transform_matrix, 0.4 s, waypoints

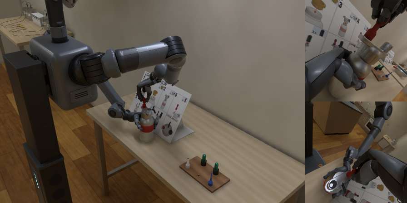R 458 -4 245, -1 0 -100, -36 93 0, 12, tips 16 31 123, 25 62 125, 6 58 123, -14 43 56. L 446 -45 94, -10 -95 -29, -99 11 0, 69, tips 17 -3 124, 27 -90 125, 6 -87 125, -17 -91 121. Base. Camera -368 -1128 1010, 54 69 -49, 78 -62 -1
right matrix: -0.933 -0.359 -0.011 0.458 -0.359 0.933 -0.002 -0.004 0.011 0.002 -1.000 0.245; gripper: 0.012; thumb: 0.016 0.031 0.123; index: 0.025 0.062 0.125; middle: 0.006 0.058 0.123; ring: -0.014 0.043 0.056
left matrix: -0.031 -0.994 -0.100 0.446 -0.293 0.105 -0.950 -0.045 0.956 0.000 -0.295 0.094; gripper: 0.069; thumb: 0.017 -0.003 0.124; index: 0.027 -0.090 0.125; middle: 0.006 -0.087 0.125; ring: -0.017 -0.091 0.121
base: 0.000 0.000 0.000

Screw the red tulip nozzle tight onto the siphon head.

right matrix: -0.872 0.490 -0.001 0.456 0.490 0.872 0.008 -0.002 0.005 0.006 -1.000 0.246; gripper: 0.000; thumb: 0.018 0.042 0.120; index: 0.024 0.053 0.122; middle: 0.006 0.055 0.122; ring: -0.013 0.043 0.056
left matrix: -0.028 -0.994 -0.103 0.446 -0.295 0.107 -0.950 -0.045 0.955 0.004 -0.296 0.094; gripper: 0.054; thumb: 0.017 -0.012 0.125; index: 0.030 -0.088 0.125; middle: 0.004 -0.082 0.125; ring: -0.019 -0.087 0.121
